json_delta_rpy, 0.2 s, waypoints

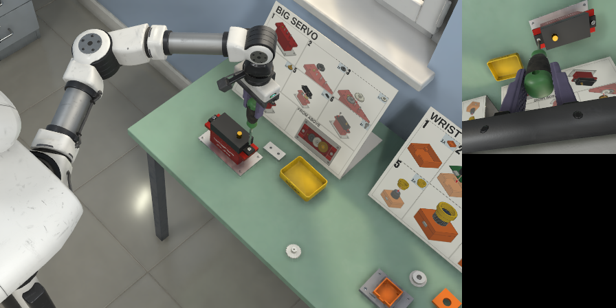R 783 -119 259, 1 0 -100, 16 99 0, 31. Camera 7 -647 1494, 43 33 -84, 66 -75 5

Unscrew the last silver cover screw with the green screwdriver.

{"arm": {"position": {"x": 0.0, "y": -1.4, "z": -9.5}, "rotation": {"roll": 0.4, "pitch": 0.0, "yaw": -2.4}, "grip": 0.20}}
